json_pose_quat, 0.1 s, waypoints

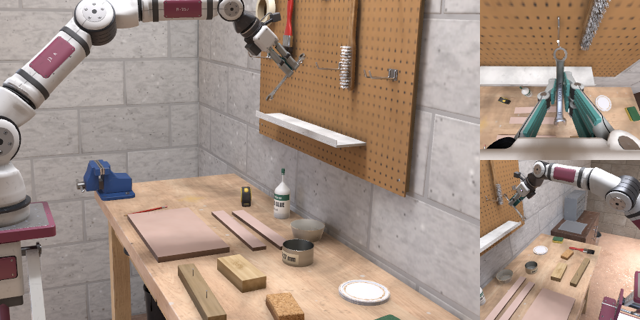R 132 -801 549, 0 -74 -67, -100 0 0, 12. Camera -1398 -8 697, 89 -38 -24, -39 -92 1
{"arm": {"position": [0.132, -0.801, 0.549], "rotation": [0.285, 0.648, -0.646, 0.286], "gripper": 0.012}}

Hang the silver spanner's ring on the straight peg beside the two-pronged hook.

{"arm": {"position": [0.133, -0.819, 0.568], "rotation": [0.299, 0.641, -0.640, 0.300], "gripper": 0.000}}
